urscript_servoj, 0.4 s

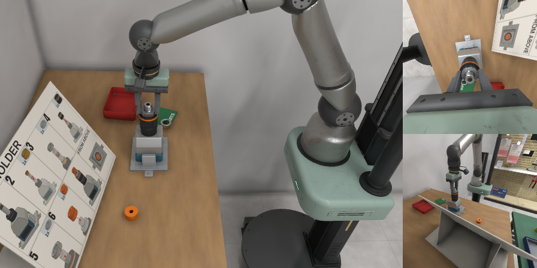R joints 2 26 0 91 -1 64 91, 578 -13 184, 0 0 -100, 100 -4 0, 38. Torso joints 460. Camera 528 818 868, -9 -73 -68, -100 6 7
servoj([0.0286, 0.4531, 0.0085, 1.5825, -0.0094, 1.1094, 1.5953])
rq_move(167)
set_torso([0.460])

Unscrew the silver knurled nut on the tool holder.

servoj([0.1801, 0.4602, 0.2155, 1.5833, -0.1107, 1.1169, 0.8010])
rq_move(254)
